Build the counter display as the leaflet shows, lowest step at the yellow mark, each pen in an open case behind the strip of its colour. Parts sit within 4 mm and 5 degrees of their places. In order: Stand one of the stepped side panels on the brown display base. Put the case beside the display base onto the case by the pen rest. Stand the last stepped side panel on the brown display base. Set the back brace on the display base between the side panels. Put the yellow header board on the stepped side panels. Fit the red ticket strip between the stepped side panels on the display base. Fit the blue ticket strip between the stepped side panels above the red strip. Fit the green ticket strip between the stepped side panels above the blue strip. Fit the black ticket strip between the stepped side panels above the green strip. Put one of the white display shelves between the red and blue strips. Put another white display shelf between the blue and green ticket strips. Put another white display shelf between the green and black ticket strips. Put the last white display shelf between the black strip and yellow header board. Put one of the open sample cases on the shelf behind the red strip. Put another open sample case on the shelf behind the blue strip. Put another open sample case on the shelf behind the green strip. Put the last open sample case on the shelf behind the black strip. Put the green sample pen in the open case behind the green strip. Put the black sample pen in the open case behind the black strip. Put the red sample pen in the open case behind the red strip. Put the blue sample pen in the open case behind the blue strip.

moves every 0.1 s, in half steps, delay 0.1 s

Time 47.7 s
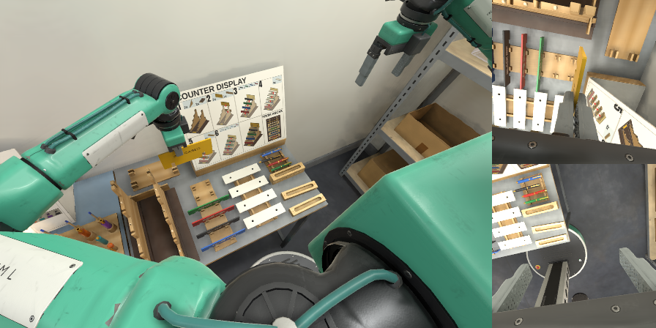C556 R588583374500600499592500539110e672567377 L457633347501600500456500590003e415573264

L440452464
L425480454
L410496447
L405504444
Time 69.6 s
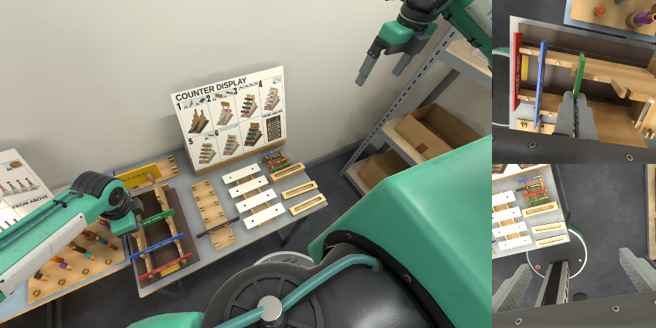C556 R588583374500600499592500539110e672567377 L432659299501600499455501589003e414564218

hold
hold
L503504499500502500500
L503510499501502498500
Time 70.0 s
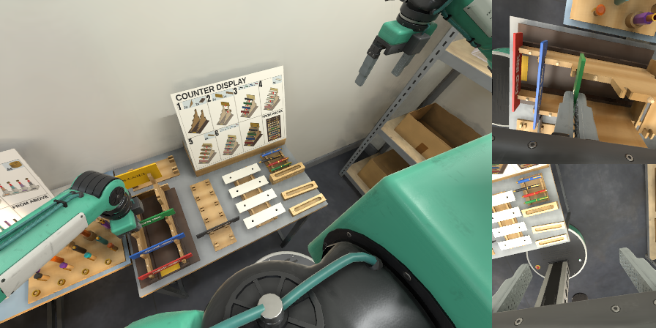C556 R588583374500600499592500539110e672567377 L432659300501600499455501589003e414564218

L503514499
L503514499
L501514498
L501514498
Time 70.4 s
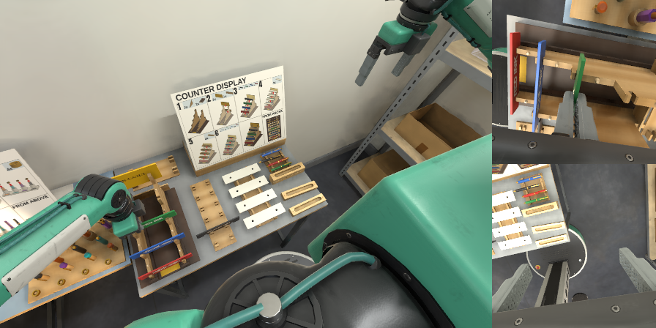C556 R588583374500600499592500539110e672567377 L432663300502600499456501590003e414565219

L503516499
L503514499
L501508498
L501502498
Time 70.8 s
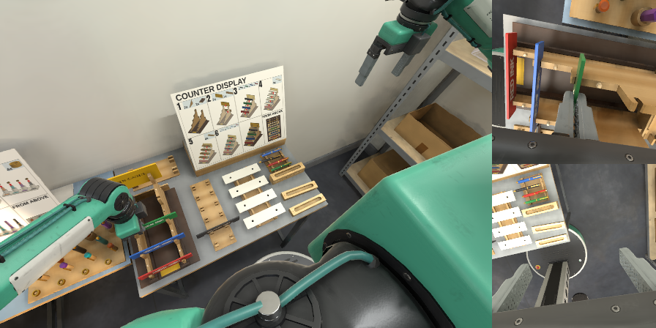C556 R588583374500600499592500539110e672567377 L432666300502600499456501590003e413566220

hold
hold
L501500498500502500515
L501500498500502500511
hold
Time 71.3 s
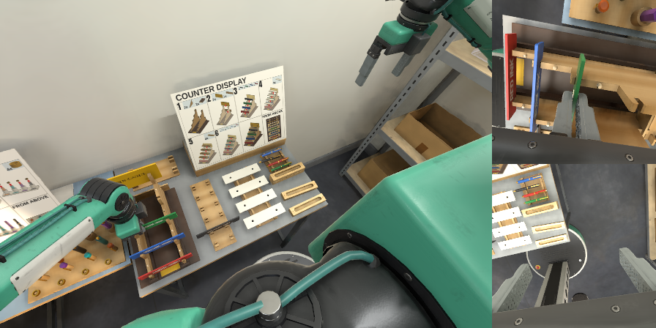C556 R588583374500600499592500539110e672567377 L432666300501600499457501590016e413566220

hold
L503496499
L503474499
L503446499
L519440503
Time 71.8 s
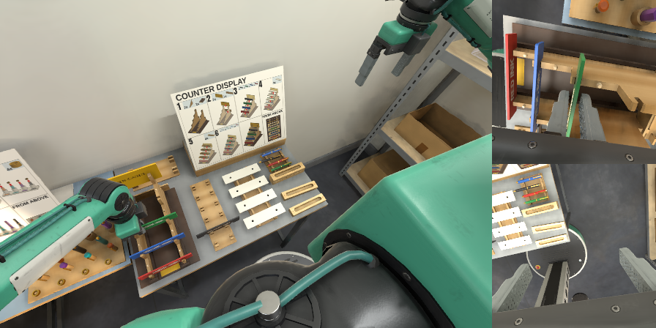C556 R588583374500600499592500539110e672567377 L432665300501600499457501590014e413566220

L540454504
L571476510
L595498516500498500508e493518546
L608514516e494530562
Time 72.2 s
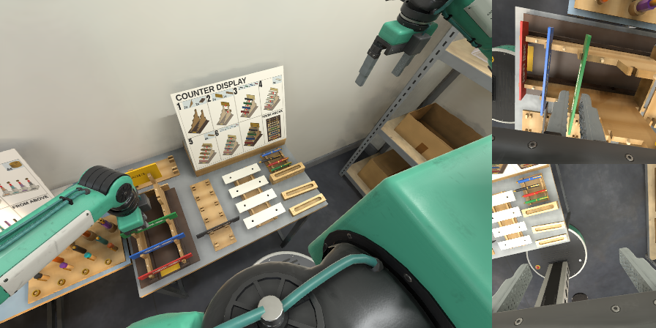C556 R588583374500600499592500539110e672567377 L440655301501600499457501590014e413564219

L610520517e498546566
L609530514e502556568
L603540513502500501500
L593556510
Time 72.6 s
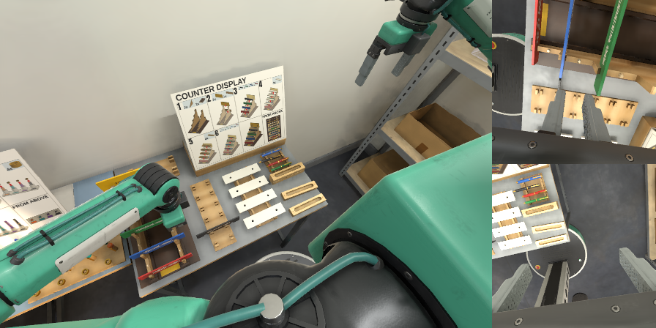C556 R588583374500600499592500539110e672567377 L463660305501600499456501590022e413573233

L580572510
L556580508
L534580503
L516556499
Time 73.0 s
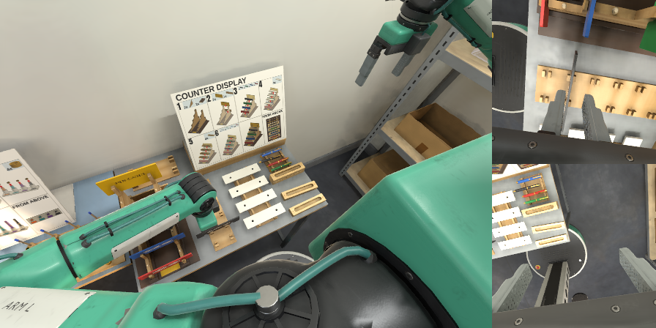C556 R588583374500600499592500539110e672567377 L479674307500600500456500590022e417587246

L506524496
hold
L501498498
hold
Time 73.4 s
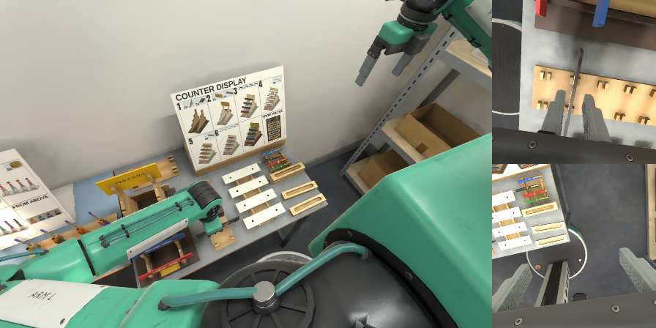C556 R588583374500600499592500539110e672567377 L481682307501600500456500590022e419592248

L500512500
L498532499
L498542499
L500538500
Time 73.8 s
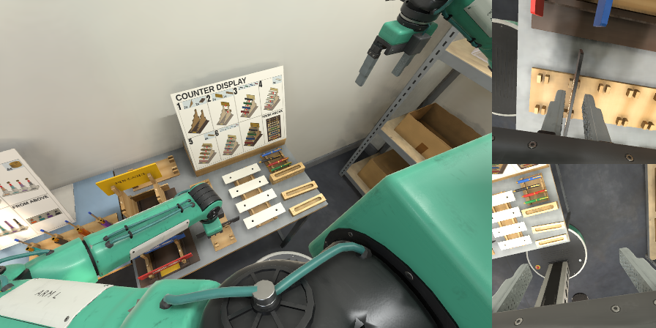C556 R588583374500600499592500539110e672567377 L481686307501600500456500590022e419593248

L501526498
L501512498
L501502498
hold
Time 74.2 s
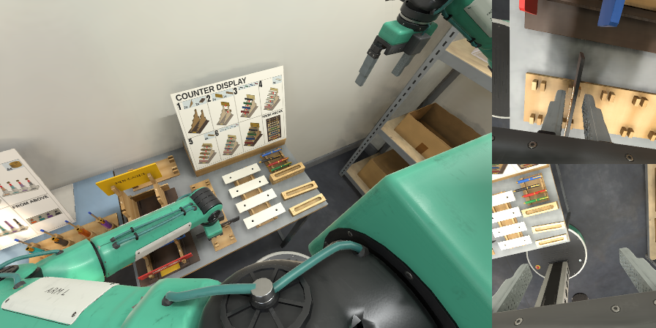C556 R588583374500600499592500539110e672567377 L481691307501600500456500590022e421596249

L501498498500500500478
hold
hold
hold
L501490498
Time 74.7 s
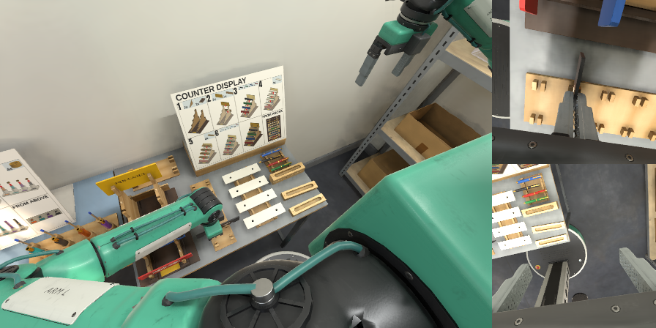C556 R588583374500600499592500539110e672567377 L481691307501600500456500590003e421596249

L501462498e491480505
L496434498
L489412499
L480404499
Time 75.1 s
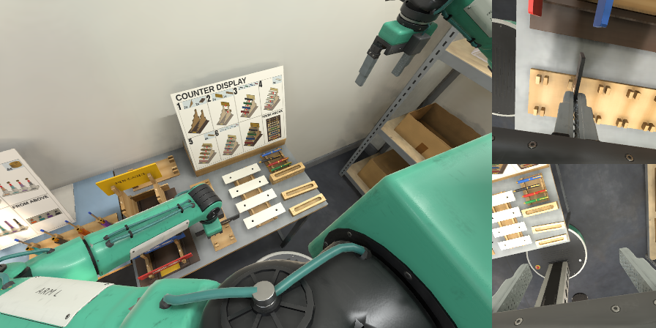C556 R588583374500600499592500539110e672567377 L481684307501600500456500590003e419592248

L468402502
L452410503
L436420504
L424432505
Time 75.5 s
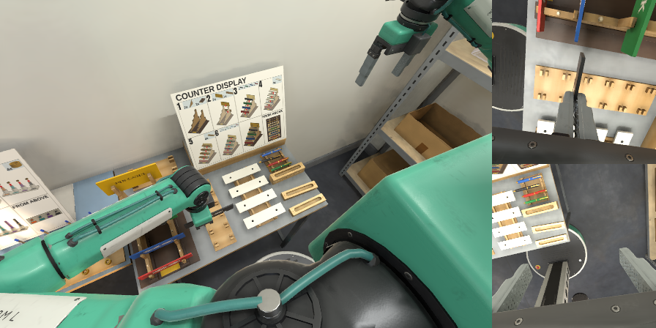C556 R588583374500600499592500539110e672567377 L474664308501600500456500590003e414581242

L415446505
L408458506
L403466507
L400472508
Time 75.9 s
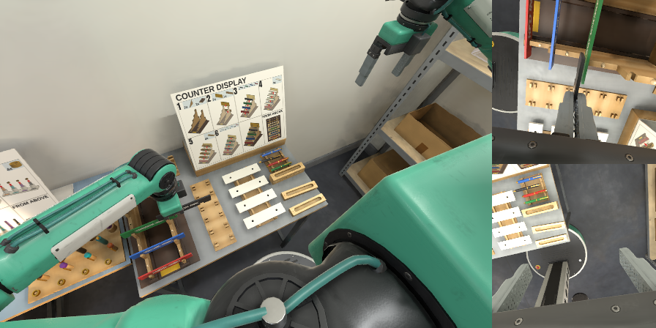C556 R588583374500600499592500539110e672567377 L456652309501600500456501590003e412570231

L400474508
L405480507
L417492506
L436504504e499492502
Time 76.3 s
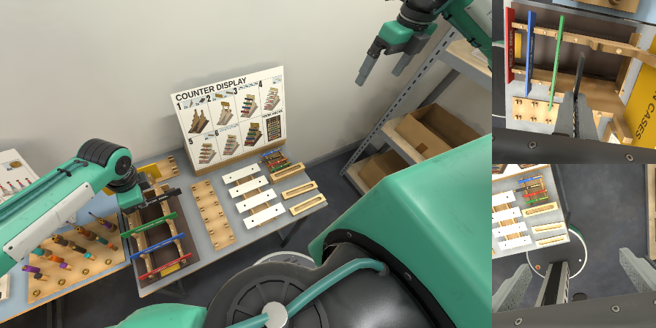C556 R588583374500600499592500539110e672567377 L435647312501600500456501590003e412565225

L466504501
hold
L503498499499500502500
hold
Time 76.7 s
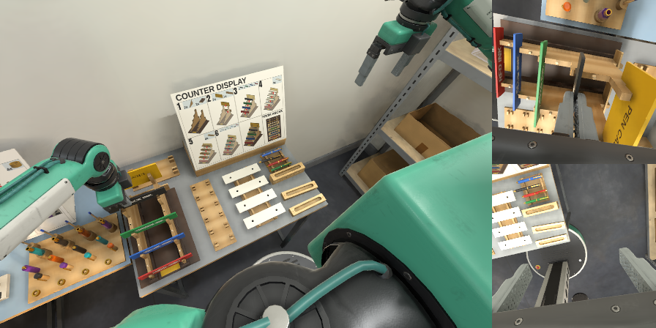C556 R588583374500600499592500539110e672567377 L426648312501600500456501590003e412563224

hold
L503504499
L504510497501500498500
L504514497
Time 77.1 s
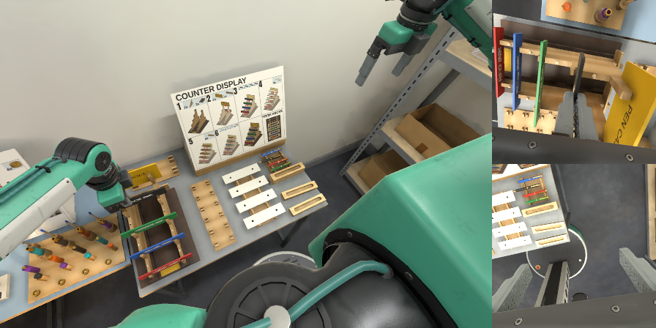C556 R588583374500600499592500539110e672567377 L426648312500600499456501590003e412564225

L501514498
L501516498
L501516498
L503516499
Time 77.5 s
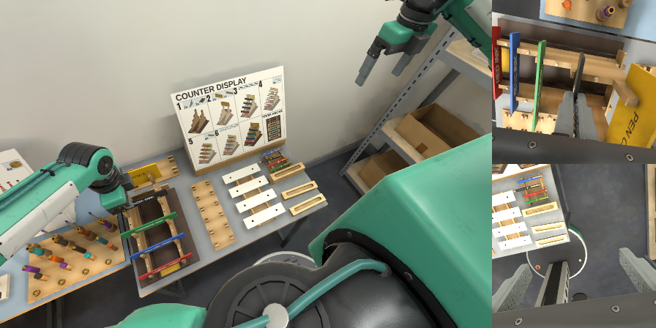C556 R588583374500600499592500539110e672567377 L426652312501600500456501590003e412565226

L503514499
L503508499
hold
hold
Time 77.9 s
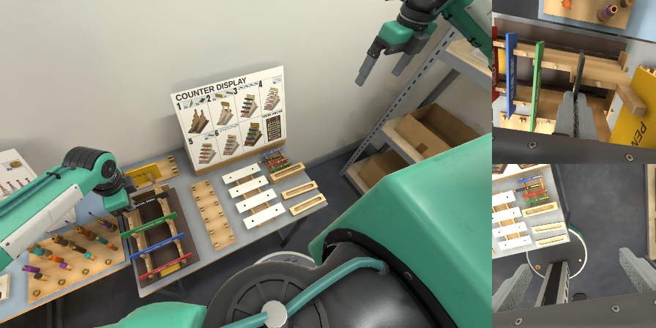C556 R588583374500600499592500539110e672567377 L426655312501600500456501590003e412566226

L503500499500500500514
L501500498500500500511
hold
hold
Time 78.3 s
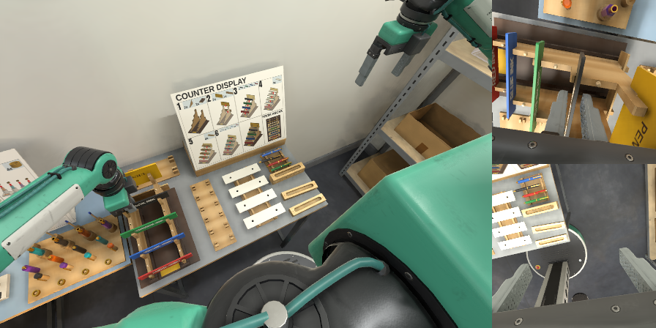C556 R588583374500600499592500539110e672567377 L426655312501600500456501590015e412566227

L504492497
L505468498
L512444499
L533442501
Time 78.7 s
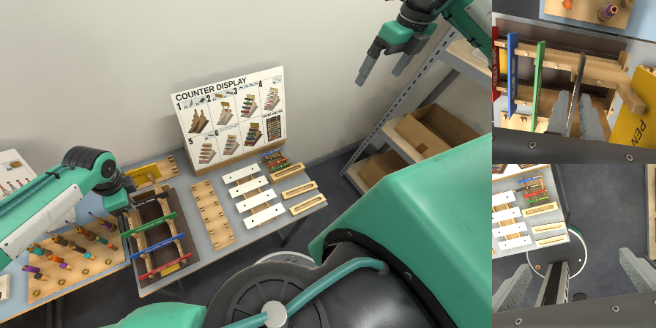C556 R588583374500600499592500539110e672567377 L426653312501600500456501590014e412565226

L560458501
L583482503
L598504504
L604518502
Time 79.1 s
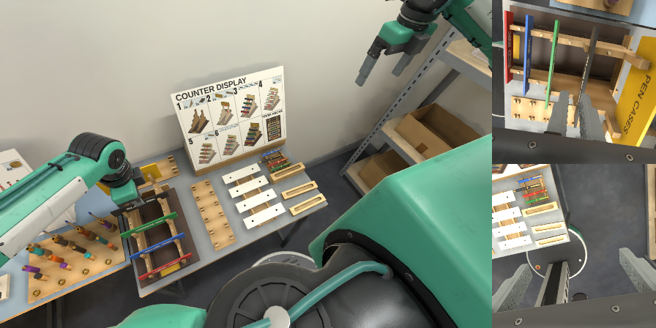C556 R588583374500600499592500539110e672567377 L437644313501600500456501590014e412564226

L605524501500500500538e499528551
L600528501e501530556
L600530501
L601532499
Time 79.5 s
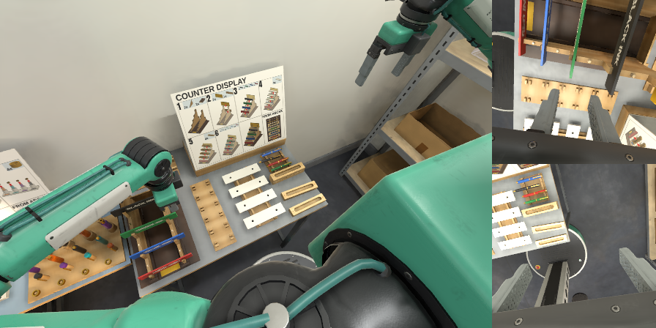C556 R588583374500600499592500539110e672567377 L459649313500600500456500590047e412570236

L600530501
L599530502
L599534502
L599538502
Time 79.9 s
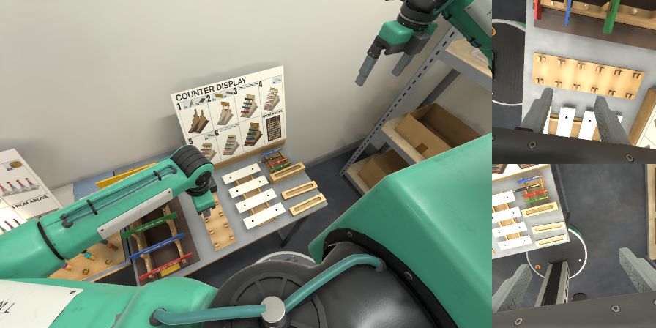C556 R588583374500600499592500539110e672567377 L480656314500600500456501590052e415581250

L595542502e537558574
L589550501
L582560501
L569574501
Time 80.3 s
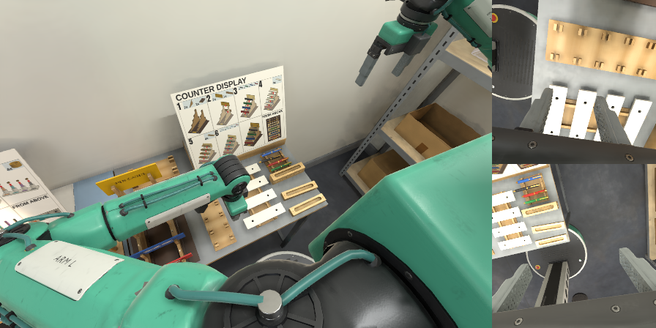C556 R588583374500600499592500539110e672567377 L500666315500600500456501590052e423594265

L554584500
L534582499
L519572498
L508544497
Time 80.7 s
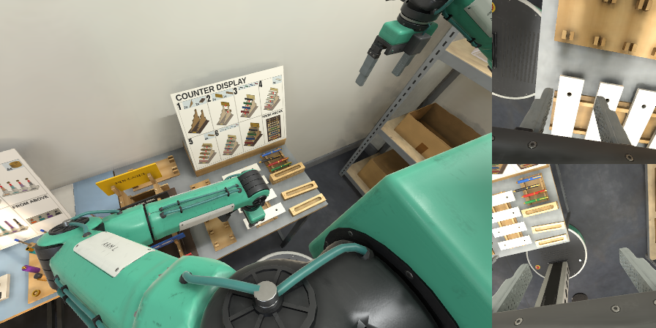C556 R589583374500600499592500539110e672567377 L512683315501600499456501590052e432607271

L501514498
hold
hold
hold
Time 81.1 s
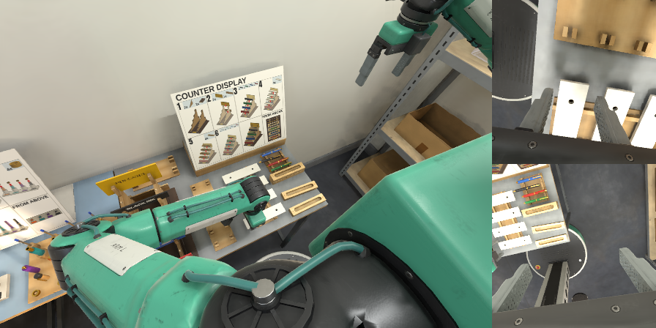C556 R588583374500600499592500539110e672567377 L513688315501600500456501590052e434610271

hold
hold
hold
L499500497
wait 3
L497522496
L496542494
L498534495
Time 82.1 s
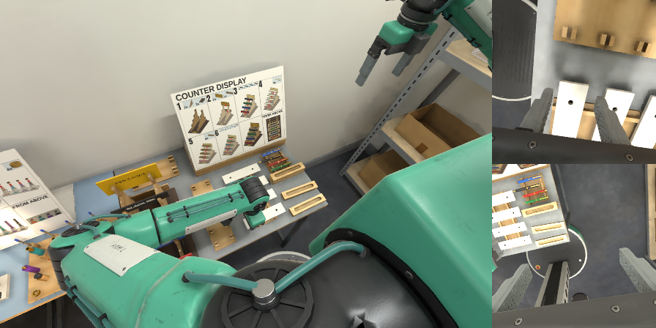C556 R589583374500600499592500539110e672567377 L512690315501600500456501590052e434610270

L501512498
L501502498
hold
hold
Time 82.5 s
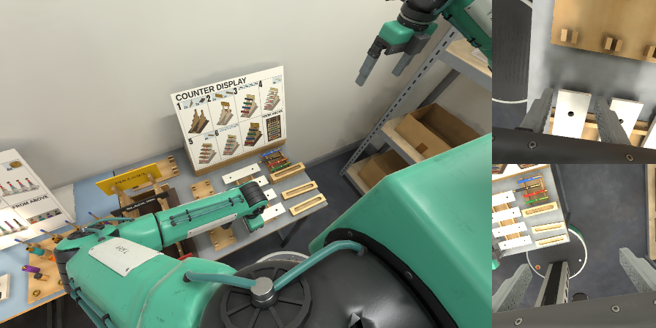C556 R588583374500600499592500539110e672567377 L512695315501600500456501590052e435612270

L501498498499500502485
hold
hold
hold
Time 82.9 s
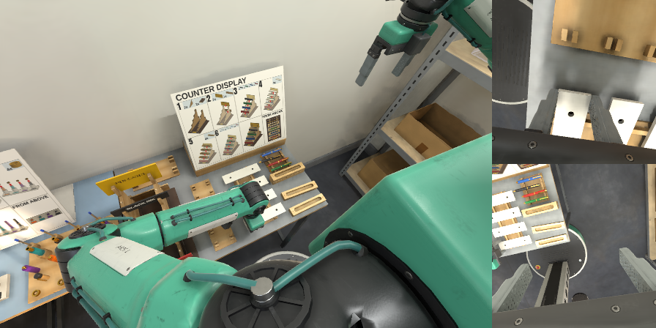C556 R588583374500600499592500539110e672567377 L512695314500600499456501590039e436612270

L497494496
L485470490502498501497e480478495
L469446482
L445438471501500503500
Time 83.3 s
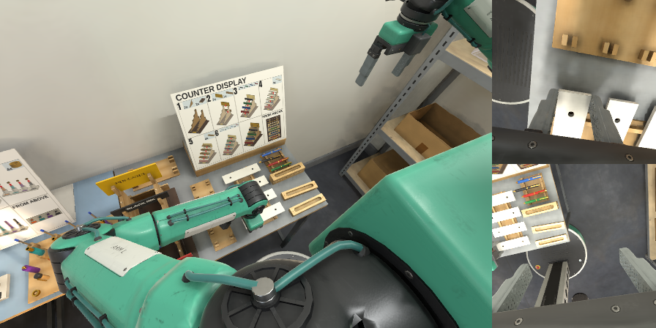C556 R589583374500600499592500539110e672567377 L510691313500600500455500589039e434610269

L427444459503500504500
L415452456502500505500
L411458454502500505500
L411462454504500506500
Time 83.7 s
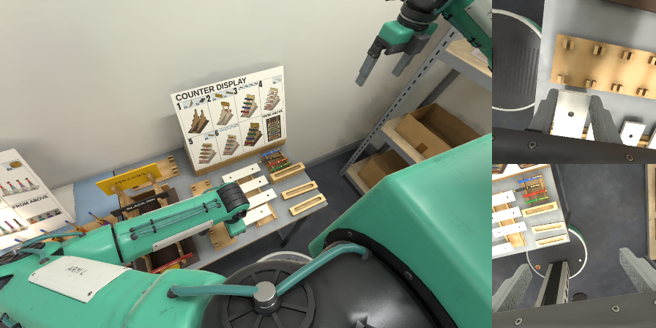C556 R588583374500600499592500539110e672567377 L494680305497600501455497589039e423599258

L412464452504500506500
L412464452504500506500
L410464451502500505500
L409464453502500505500
